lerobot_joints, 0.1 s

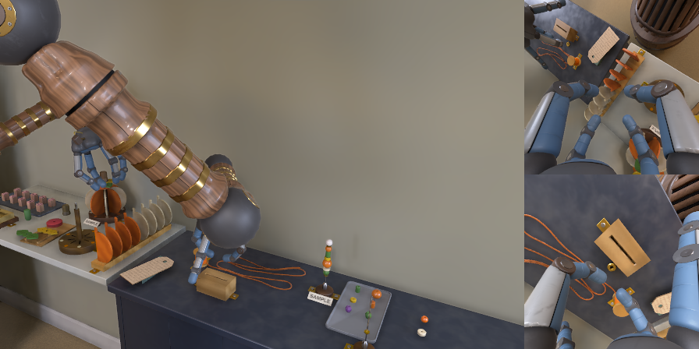R joints 43 42 -90 86 42 -87 -54, 643 -149 73, 0 0 -100, -15 99 0, 31, tips 0 -25 163, 144 0 160, 0 25 163, -144 0 160. L joints 70 30 -73 109 56 -104 15, 594 253 243, 4 -42 -91, -99 12 -10, 69, tips 0 44 179, 45 0 179, 0 -45 179, -45 0 179. Torso joints 564. Base. Camera -229 -818 746, 80 49 -35, 53 -85 3
{"right_j1.pos": 43.4, "right_j2.pos": 42.0, "right_j3.pos": -90.3, "right_j4.pos": 86.4, "right_j5.pos": 41.8, "right_j6.pos": -87.0, "right_j7.pos": -54.4, "right_grip.pos": 16, "right_thumb_x.pos": 0.0, "right_thumb_y.pos": -25.1, "right_thumb_z.pos": 162.7, "right_index_x.pos": 143.7, "right_index_y.pos": 0.0, "right_index_z.pos": 159.7, "right_middle_x.pos": 0.0, "right_middle_y.pos": 25.2, "right_middle_z.pos": 162.6, "right_ring_x.pos": -143.7, "right_ring_y.pos": 0.0, "right_ring_z.pos": 159.6, "left_j1.pos": 70.3, "left_j2.pos": 29.7, "left_j3.pos": -72.6, "left_j4.pos": 108.9, "left_j5.pos": 55.6, "left_j6.pos": -104.5, "left_j7.pos": 14.6, "left_grip.pos": 36, "left_thumb_x.pos": 0.0, "left_thumb_y.pos": 44.4, "left_thumb_z.pos": 179.0, "left_index_x.pos": 44.7, "left_index_y.pos": 0.0, "left_index_z.pos": 178.7, "left_middle_x.pos": 0.0, "left_middle_y.pos": -44.6, "left_middle_z.pos": 178.8, "left_ring_x.pos": -44.7, "left_ring_y.pos": 0.0, "left_ring_z.pos": 178.7, "t1.pos": 564.3, "forward.pos": 0.0, "left.pos": 0.0, "turn_left.pos": 0.0}

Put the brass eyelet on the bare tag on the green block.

{"right_j1.pos": 43.5, "right_j2.pos": 42.0, "right_j3.pos": -90.2, "right_j4.pos": 86.9, "right_j5.pos": 41.8, "right_j6.pos": -87.3, "right_j7.pos": -54.3, "right_grip.pos": 16, "right_thumb_x.pos": 0.0, "right_thumb_y.pos": -26.0, "right_thumb_z.pos": 162.5, "right_index_x.pos": 146.9, "right_index_y.pos": 0.0, "right_index_z.pos": 156.7, "right_middle_x.pos": 0.0, "right_middle_y.pos": 25.5, "right_middle_z.pos": 162.3, "right_ring_x.pos": -147.0, "right_ring_y.pos": 0.0, "right_ring_z.pos": 156.7, "left_j1.pos": 70.3, "left_j2.pos": 29.9, "left_j3.pos": -72.5, "left_j4.pos": 109.2, "left_j5.pos": 55.8, "left_j6.pos": -104.6, "left_j7.pos": 14.9, "left_grip.pos": 36, "left_thumb_x.pos": 0.0, "left_thumb_y.pos": 44.3, "left_thumb_z.pos": 179.1, "left_index_x.pos": 44.3, "left_index_y.pos": 0.0, "left_index_z.pos": 178.3, "left_middle_x.pos": 0.0, "left_middle_y.pos": -45.1, "left_middle_z.pos": 178.4, "left_ring_x.pos": -44.3, "left_ring_y.pos": 0.0, "left_ring_z.pos": 178.3, "t1.pos": 538.9, "forward.pos": -0.1, "left.pos": -0.1, "turn_left.pos": 0.0}
